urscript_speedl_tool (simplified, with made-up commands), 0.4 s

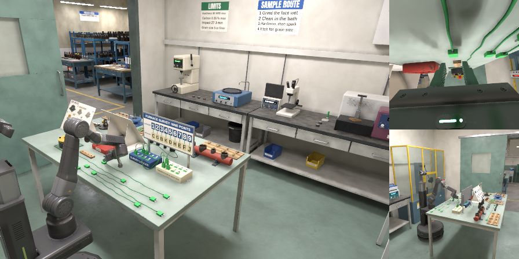R -605 897 1642, -65 57 50, -61 0 -79, 34. Base. Camera 948, 1 36 93, 100 -4 0

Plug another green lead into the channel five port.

speedl(in_tool([0.004, -0.004, 0.055, 0.00, 0.00, 0.00]), a=5)
rq_move(176)
set_base([0.000, 0.000, 0.000])
